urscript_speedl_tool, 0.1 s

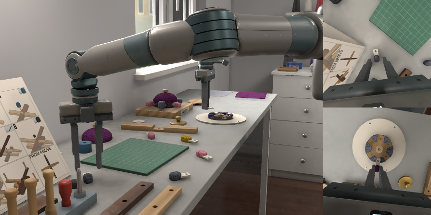R 192 341 1699, 0 100 -1, -40 -1 -91, 14. L -193 347 966, 0 100 -1, 96 0 29, 44. Base. Camera 1195, 0 20 98, 100 1 0

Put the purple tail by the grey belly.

speedl(in_tool([0.004, 0.006, 0.013, 0.00, 0.00, 0.00]), a=5) # right
rq_move(255) # right
speedl(in_tool([0.000, 0.000, 0.000, 0.00, 0.00, 0.00]), a=5) # left
rq_move(168) # left
set_base([0.000, 0.000, 0.00])
